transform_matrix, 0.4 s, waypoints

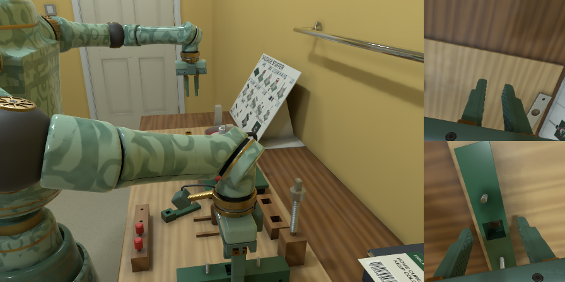R 513 -388 59, 0 -1 -100, 0 100 -1, 58. L 524 399 159, 1 0 -100, 100 -3 1, 22. Base. Camera 412 -822 485, 14 91 -39, 99 -15 -1
right matrix: -1.000 0.002 0.003 0.513 0.002 1.000 -0.008 -0.388 -0.003 -0.008 -1.000 0.059; gripper: 0.058
left matrix: 0.030 1.000 0.008 0.524 1.000 -0.030 0.003 0.399 0.003 0.008 -1.000 0.159; gripper: 0.022
base: 0.000 0.000 0.000

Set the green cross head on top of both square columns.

right matrix: -1.000 0.002 0.005 0.514 0.001 1.000 -0.007 -0.388 -0.005 -0.007 -1.000 0.037
left matrix: 0.029 1.000 0.007 0.524 1.000 -0.029 0.003 0.399 0.003 0.007 -1.000 0.159
